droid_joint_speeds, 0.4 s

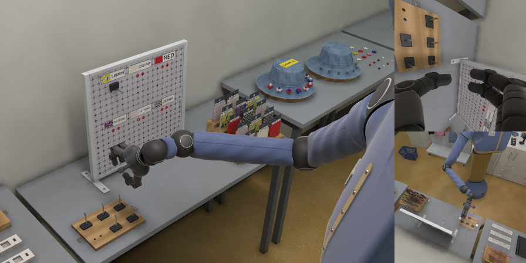R joints 23 37 -29 102 -21 -75 79, 891 -388 982, 64 -32 -70, 62 -31 72, 34, tips 0 -29 158, 15 28 160, -15 27 160. Torso joints 915. Base. Camera 221 834 2076, 26 -79 -56, -94 -34 5

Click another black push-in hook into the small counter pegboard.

[-0.11, -0.60, 0.59, -0.23, -0.52, -0.24, -0.19, 0.78, 0.000, 0.000, 0.000, 0.000, 0.000, 0.000, 0.000, 0.000, 0.000, 0.000, 0.000, 0.000, -0.002]
